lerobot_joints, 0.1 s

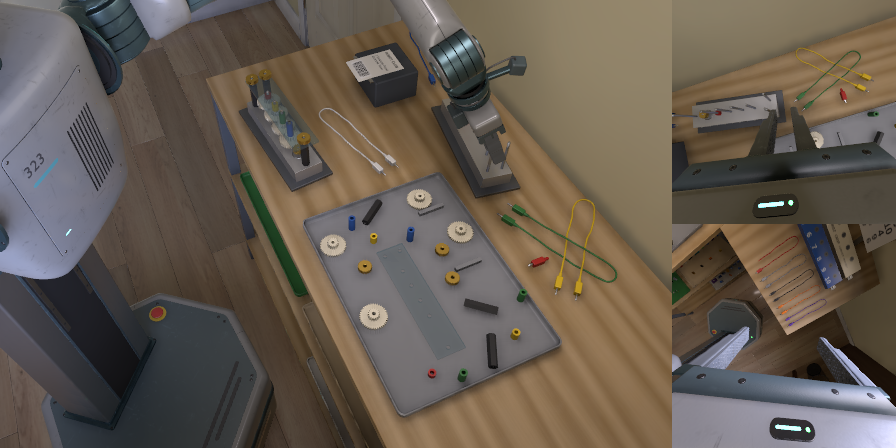R joints 22 131 -9 118 131 -87 15, 332 -502 1228, 0 0 -100, 0 -100 0, 128. L joints 103 50 -117 99 -111 68 85, 706 393 930, 37 21 -91, 49 -87 0, 26. Torso joints 698. Base. Camera 643 -458 1789, -17 57 -80, 97 26 -2
{"right_j1.pos": 21.8, "right_j2.pos": 130.9, "right_j3.pos": -8.7, "right_j4.pos": 117.5, "right_j5.pos": 131.4, "right_j6.pos": -87.2, "right_j7.pos": 15.2, "right_grip.pos": 100, "left_j1.pos": 103.2, "left_j2.pos": 50.1, "left_j3.pos": -117.2, "left_j4.pos": 99.3, "left_j5.pos": -110.5, "left_j6.pos": 67.6, "left_j7.pos": 84.8, "left_grip.pos": 20, "t1.pos": 698.2, "forward.pos": 0.0, "left.pos": 0.0, "turn_left.pos": 0.0}

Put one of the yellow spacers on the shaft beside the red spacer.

{"right_j1.pos": 21.9, "right_j2.pos": 130.9, "right_j3.pos": -8.7, "right_j4.pos": 117.5, "right_j5.pos": 131.4, "right_j6.pos": -87.2, "right_j7.pos": 15.2, "right_grip.pos": 100, "left_j1.pos": 100.9, "left_j2.pos": 41.8, "left_j3.pos": -116.2, "left_j4.pos": 96.5, "left_j5.pos": -110.5, "left_j6.pos": 68.4, "left_j7.pos": 90.6, "left_grip.pos": 20, "t1.pos": 698.3, "forward.pos": 0.0, "left.pos": -0.1, "turn_left.pos": 0.0}
